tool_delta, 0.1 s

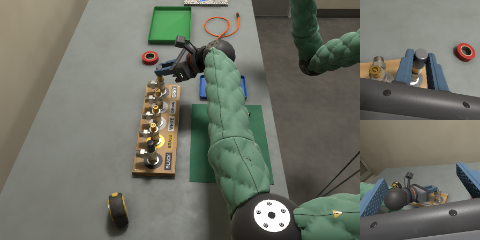R 156 378 868, -88 7 -47, -46 14 88, 110. L -75 631 724, -81 49 33, 38 1 93, 21. Camera 753, -2 77 63, 100 2 0

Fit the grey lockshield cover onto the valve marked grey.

R500500500500500500500 L497499501500500500479
